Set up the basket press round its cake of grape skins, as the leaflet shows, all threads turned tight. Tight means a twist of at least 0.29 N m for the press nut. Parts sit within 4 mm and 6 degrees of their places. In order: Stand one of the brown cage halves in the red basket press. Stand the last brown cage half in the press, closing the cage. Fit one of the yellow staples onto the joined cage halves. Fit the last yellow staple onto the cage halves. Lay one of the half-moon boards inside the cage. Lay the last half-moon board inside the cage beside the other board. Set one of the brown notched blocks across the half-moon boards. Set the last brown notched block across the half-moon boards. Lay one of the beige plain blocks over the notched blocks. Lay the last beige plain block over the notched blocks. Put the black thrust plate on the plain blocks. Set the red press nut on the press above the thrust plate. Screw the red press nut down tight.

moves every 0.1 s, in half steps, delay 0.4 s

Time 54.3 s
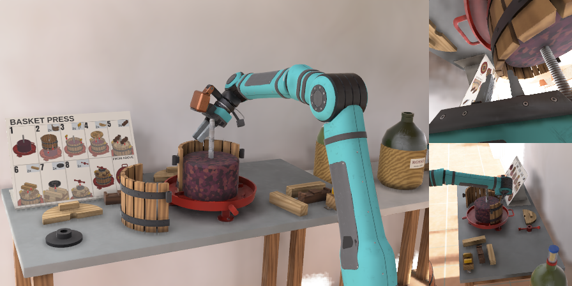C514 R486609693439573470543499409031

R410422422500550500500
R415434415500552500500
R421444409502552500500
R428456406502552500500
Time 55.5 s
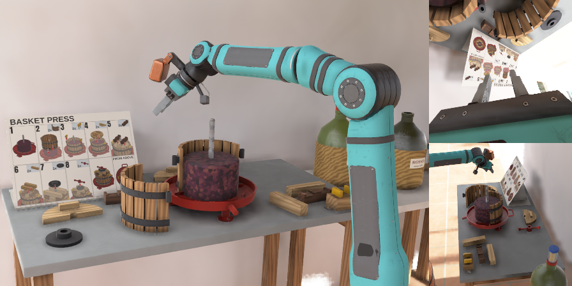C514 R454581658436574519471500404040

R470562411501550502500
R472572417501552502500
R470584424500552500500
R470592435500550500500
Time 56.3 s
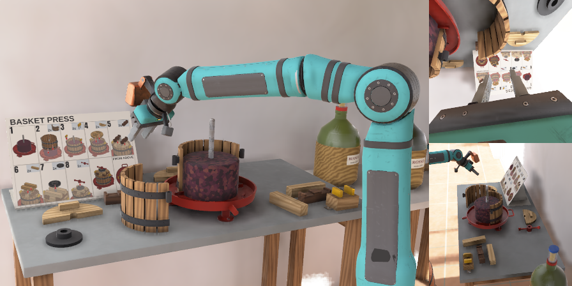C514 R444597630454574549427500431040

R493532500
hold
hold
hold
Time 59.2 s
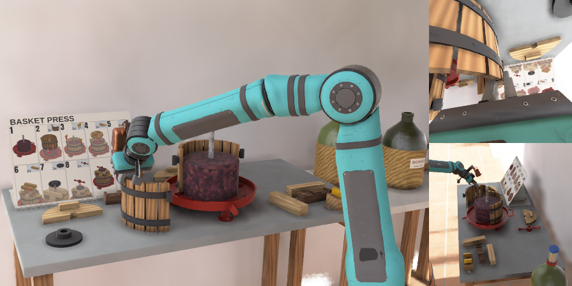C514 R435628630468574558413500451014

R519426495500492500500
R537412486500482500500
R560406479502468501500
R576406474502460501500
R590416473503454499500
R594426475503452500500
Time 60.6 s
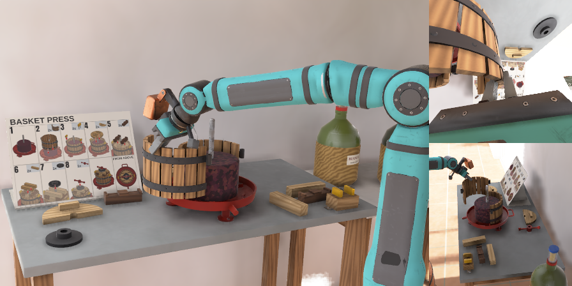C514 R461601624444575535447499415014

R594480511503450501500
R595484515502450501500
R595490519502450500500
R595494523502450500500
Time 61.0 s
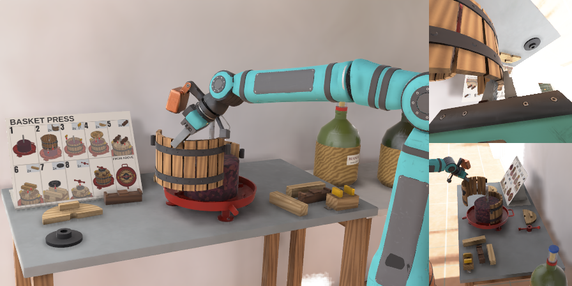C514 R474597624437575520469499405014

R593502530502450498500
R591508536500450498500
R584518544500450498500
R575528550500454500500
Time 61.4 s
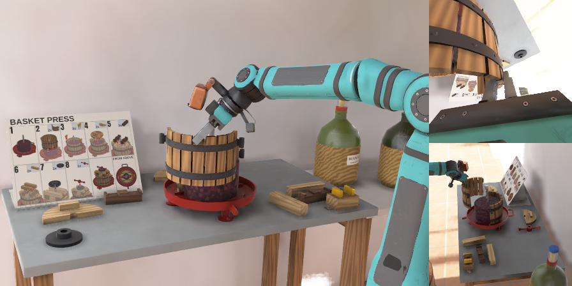C514 R490594626433574500499500400014

R556542558502460500500
R537552563500468500500
R517554559501478498500
R503548551
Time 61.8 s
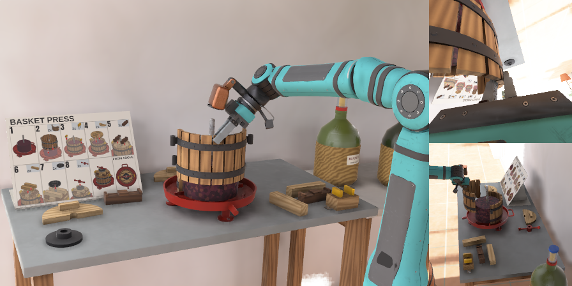C514 R502595631435574485522499403014

R499530532
R500514515502498501500
hold
R500498500
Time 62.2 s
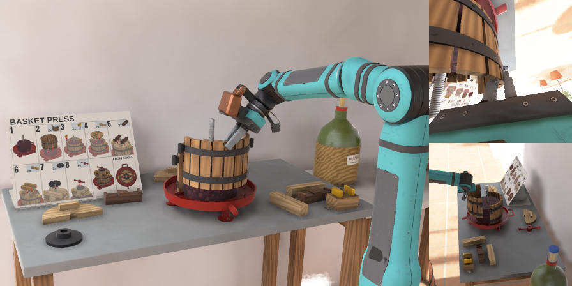C514 R509604641439574472542499409014

hold
hold
hold
hold
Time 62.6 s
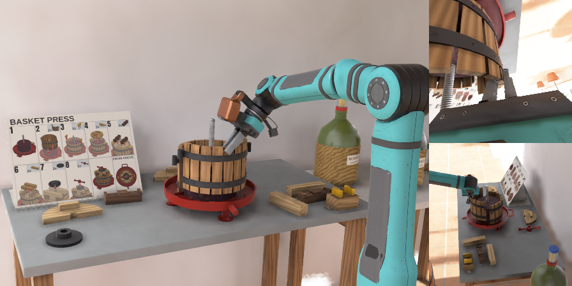C514 R509607644440574471543500410014

R499496497
hold
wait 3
R497502505
R494512513503500504500
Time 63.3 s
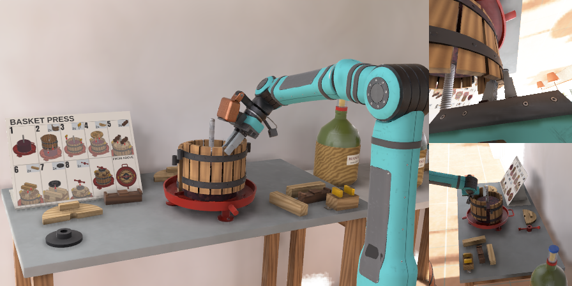C514 R509607644440574471543499410014

R492524516
R497532512
R499534506
R502530501
R500520500
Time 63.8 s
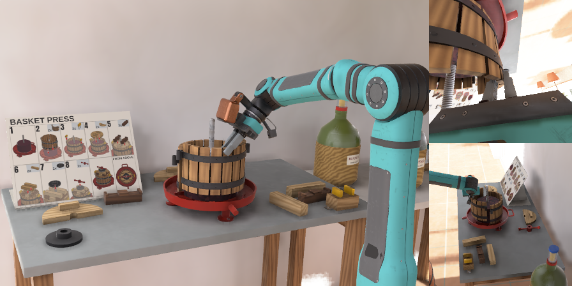C514 R508609646439574471543500410014

hold
hold
R501498498502500501500
hold
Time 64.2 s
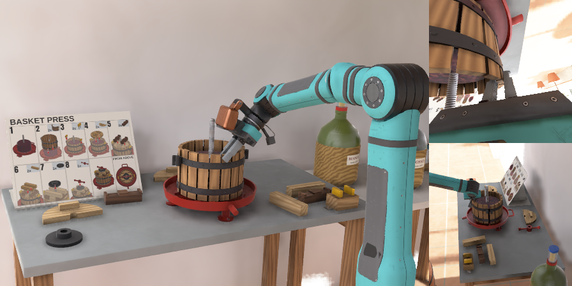C514 R508615647439574471543500410014

hold
R501500498500500500512
hold
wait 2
R501494498
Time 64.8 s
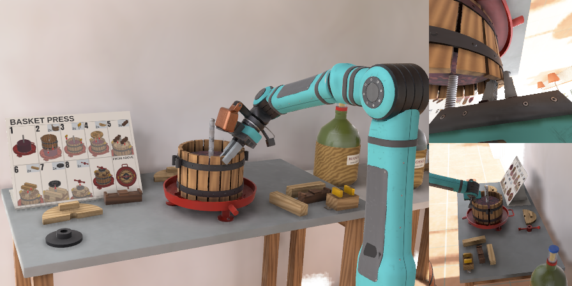C514 R507615647439574472543501410014

R506474501
R512452503502500501513
R527438508504500497500
R544438514503500493515
R577450525508500484500
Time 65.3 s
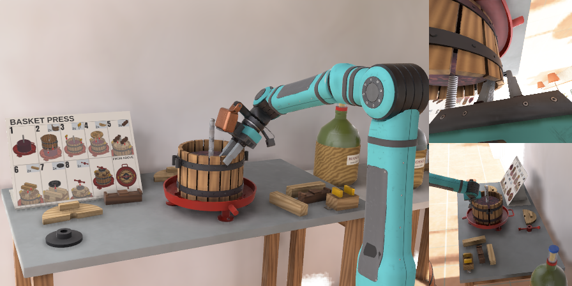C514 R508615647439574471543500410026

R608466534511500477513
R635488542515500467500
R649508544518500462500
R651532545521500457500
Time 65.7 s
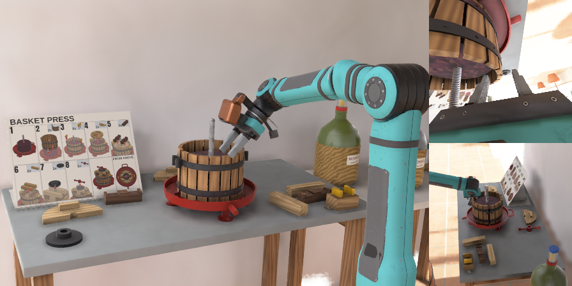C514 R511608648440575472543501410051

R652550544520500454500
R649562540519500456500
R647566539517500459500
R649562540516500466500
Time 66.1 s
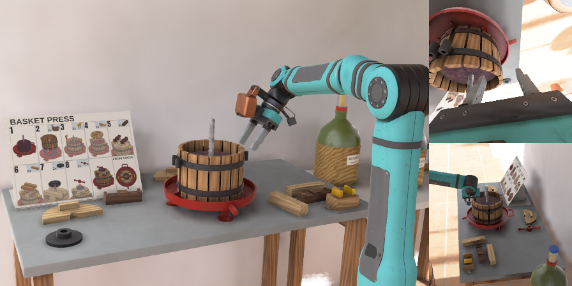C514 R529605654451584478543501410064

R649556540515500469500
R651548541513500473500
R651544541512500475500
R651544541509500476500
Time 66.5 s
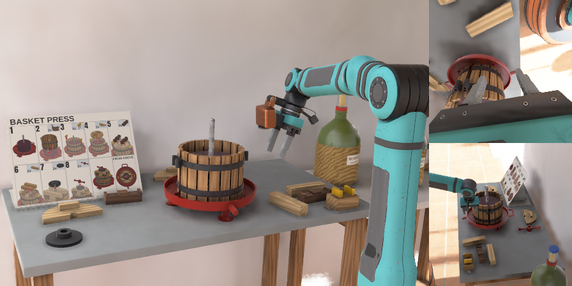C514 R554614662473596488543500410064

R649544540509500477500
R639546538509500482500
R626546533508500484500
R599546525506500487500
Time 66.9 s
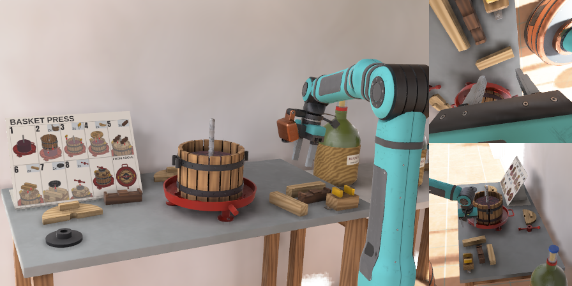C514 R575621667485599494543501410064

R571544518505500489500
R540532510
R521518503
hold
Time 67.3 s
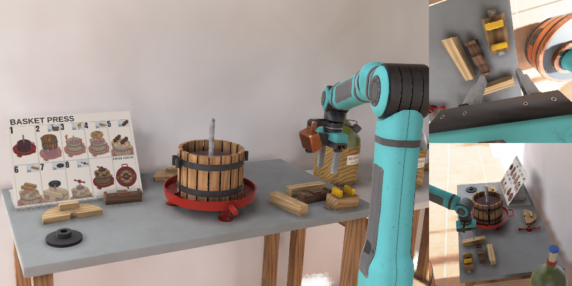C514 R599629674496600498543500410064

hold
hold
hold
R499516497
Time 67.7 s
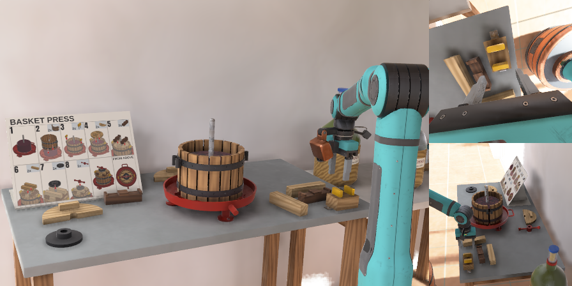C514 R606635676499600500543500410064

R499534497
R499556497
R501566498
R501564498
R501554498
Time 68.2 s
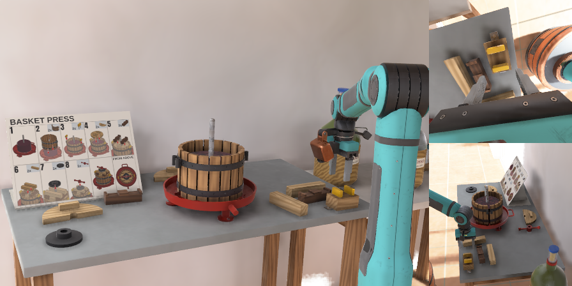C514 R606636676500600500543500410064

R499534497
hold
R499504497
R499500497500498500460
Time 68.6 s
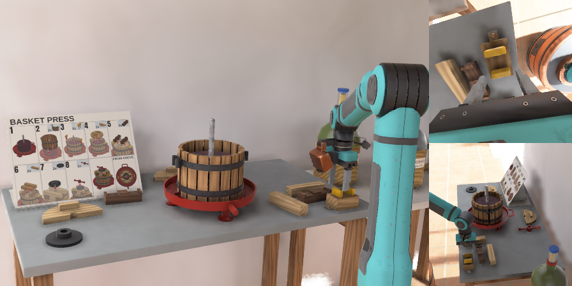C514 R606645677500600500543500410064

R499498497500498500460
R499498497500500500460
R499498497500500500490
R499498497500500500490
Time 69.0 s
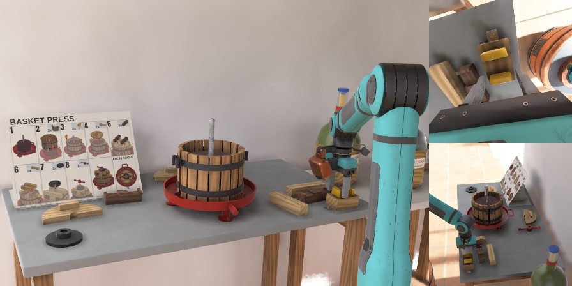C514 R606649677500600500543500410064

R501498498500500500490
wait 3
R499498497
hold
hold
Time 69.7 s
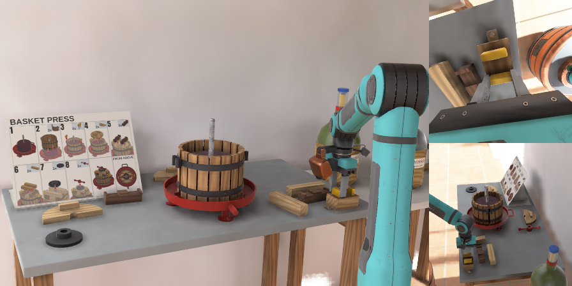C514 R606649677500600500543500410043

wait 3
R497498496
hold
hold
R499480497
R501464498
R501446498
R499438497
R495432497
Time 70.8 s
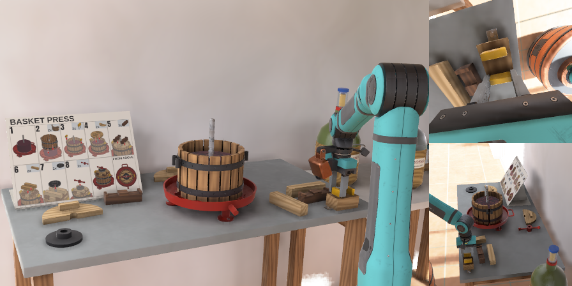C514 R606649676500600500543500410043

R487428494
R464420487
R442410478
R415406468
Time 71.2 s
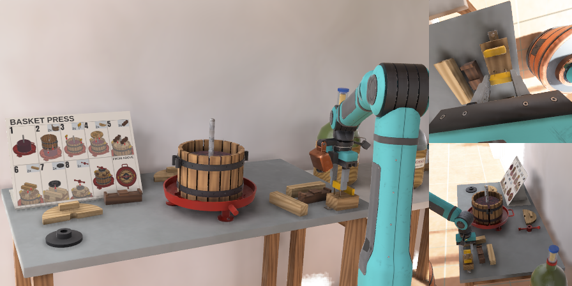C514 R606641676500600500543500410043

R400404463
R389410462
R383414461500500500500
R379420462
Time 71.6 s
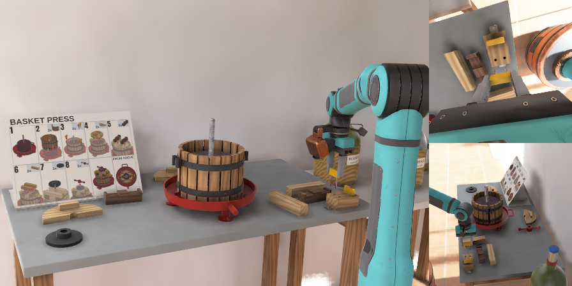C514 R600630675500600500543500410043

R374424462
R372428463
R370432462
R366438464
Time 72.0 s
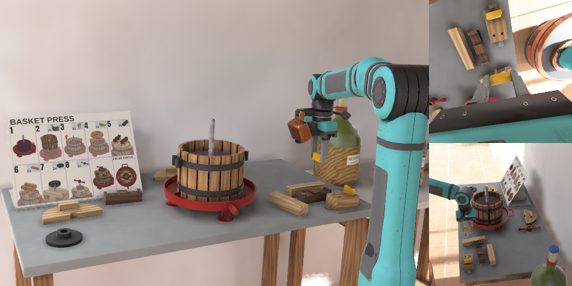C514 R581615668501600500543500410043

R364442465
R360448468
R359454470
R356458471
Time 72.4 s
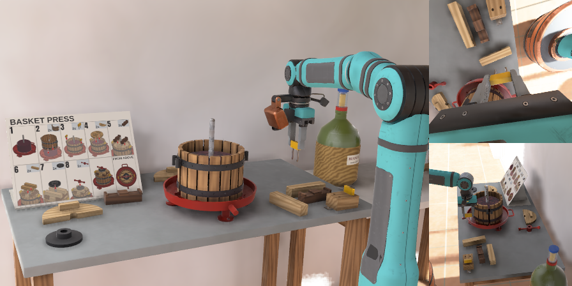C514 R564605664501600500543500410043

R356462473
R355468475499502502500
R353474478
R351478482
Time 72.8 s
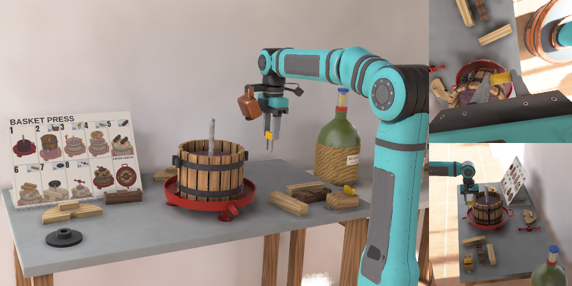C514 R542597659501600500543500410043

R352484485
R350488489
R350496494
R350502500
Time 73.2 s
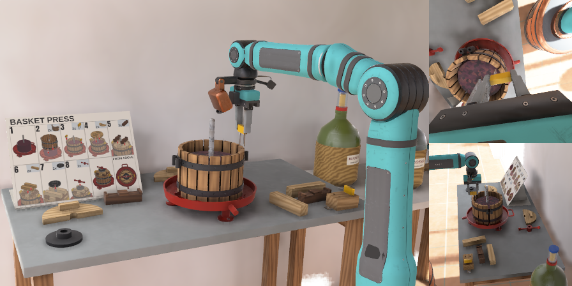C514 R520593655501600500543500410043

R353512506
R367526515
R387540520
R418548519
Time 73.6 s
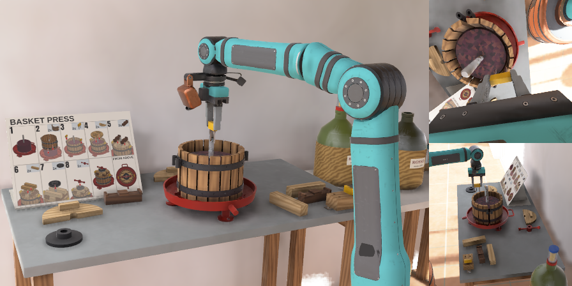C514 R497591654501600500543499410043

R448548513
R475534506
hold
hold
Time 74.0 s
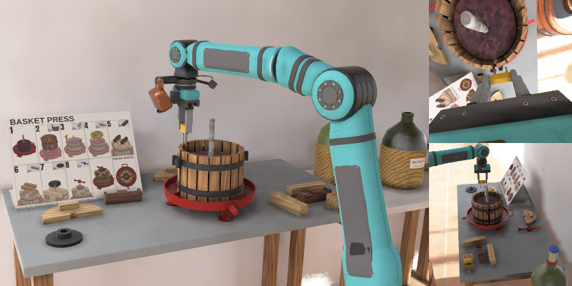C514 R476595656501600499543499410043

hold
hold
hold
hold
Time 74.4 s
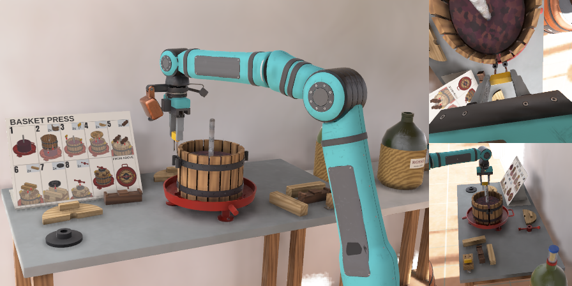C514 R471601657500600500543500410043

R505496503
hold
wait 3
R503508499
R503518499
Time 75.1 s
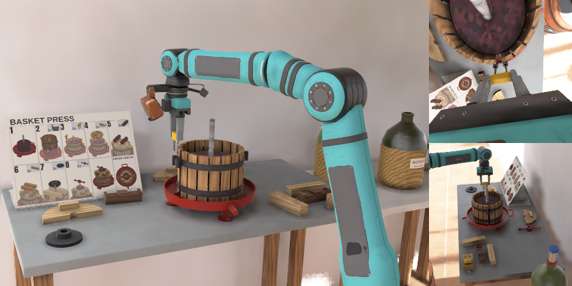C514 R471601658500600500543500410043

R503528499503502499500
R503532499
R504534497
R503532499500500500500
R503534499
R503534499
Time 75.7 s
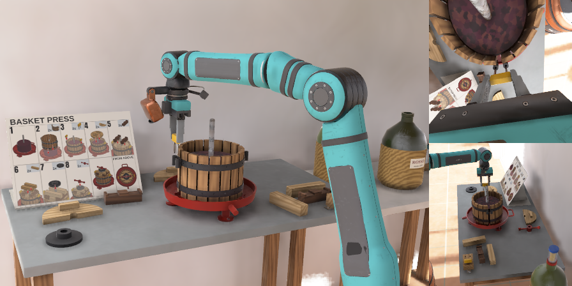C514 R471603658500600500542500409043

R503532499
R503528499
R503518499
hold
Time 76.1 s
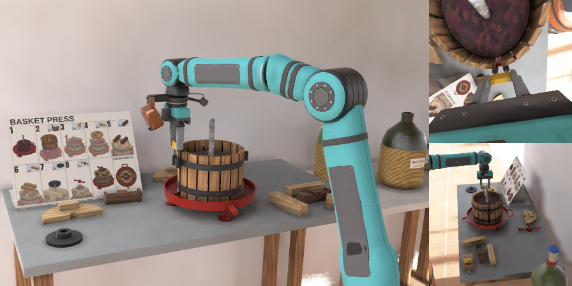C514 R472609658501600500542500409043

hold
hold
R503498499500500500513
hold
